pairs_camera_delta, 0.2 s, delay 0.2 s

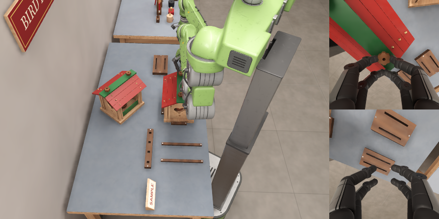R 121 -442 1704, -1 62 78, -42 -71 56, 32, tips 18 -24 146, 18 24 146, -18 24 147, -18 -24 146. L 104 -216 1486, -1 63 78, -68 -57 45, 20, tips 19 17 146, 18 -18 145, -18 -4 145, -18 5 145. Base. Camera 1254, 1 -62 -78

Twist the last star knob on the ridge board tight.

R: position x=+0 y=+0 z=+0 rotation rx=+0.1 ry=+0.0 rz=+0.0 grip=+1 thumb thumb_x=+0 thumb_y=+0 thumb_z=+0 index index_x=+0 index_y=+0 index_z=+0 middle middle_x=+0 middle_y=+0 middle_z=+0 ring ring_x=+0 ring_y=+0 ring_z=+0 | L: position x=+1 y=+1 z=-1 rotation rx=-0.2 ry=+5.0 rz=+6.2 grip=-15 thumb thumb_x=-1 thumb_y=-24 thumb_z=-11 index index_x=+0 index_y=+33 index_z=-18 middle middle_x=+0 middle_y=+32 middle_z=-22 ring ring_x=+0 ring_y=-32 ring_z=-22 | base forward=+0 left=+0 turn_left=+0.0
